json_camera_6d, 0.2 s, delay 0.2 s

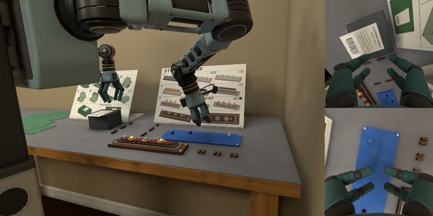R 159 64 807, 38 92 11, -21 21 -96, 19, tips 19 -18 109, 19 17 109, -19 17 109, -19 -17 109. L -241 -44 1046, 6 98 20, 69 -19 70, 40, tips 19 28 131, 19 -28 131, -19 -28 131, -19 28 131. Base. Camera 293, -6 -98 -20
{"right": {"position": [0.159, 0.064, 0.807], "rotation": [0.900, -0.342, -0.271, -0.209, 0.206, -0.956], "gripper": 0.019, "thumb": [0.019, -0.018, 0.109], "index": [0.019, 0.017, 0.109], "middle": [-0.019, 0.017, 0.109], "ring": [-0.019, -0.017, 0.109]}, "left": {"position": [-0.241, -0.044, 1.046], "rotation": [-0.725, -0.093, 0.683, 0.686, -0.189, 0.703], "gripper": 0.040, "thumb": [0.019, 0.028, 0.131], "index": [0.019, -0.028, 0.131], "middle": [-0.019, -0.028, 0.131], "ring": [-0.019, 0.028, 0.131]}, "base": [0.000, 0.000, 0.000]}

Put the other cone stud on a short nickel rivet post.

{"right": {"position": [0.260, 0.069, 0.805], "rotation": [0.847, -0.312, -0.431, -0.379, 0.214, -0.900], "gripper": 0.019, "thumb": [0.019, -0.018, 0.109], "index": [0.019, 0.017, 0.109], "middle": [-0.019, 0.017, 0.110], "ring": [-0.019, -0.018, 0.109]}, "left": {"position": [-0.240, -0.044, 1.047], "rotation": [-0.725, -0.093, 0.683, 0.686, -0.189, 0.703], "gripper": 0.040, "thumb": [0.019, 0.028, 0.131], "index": [0.019, -0.028, 0.131], "middle": [-0.019, -0.028, 0.131], "ring": [-0.019, 0.028, 0.131]}, "base": [0.000, 0.000, 0.000]}
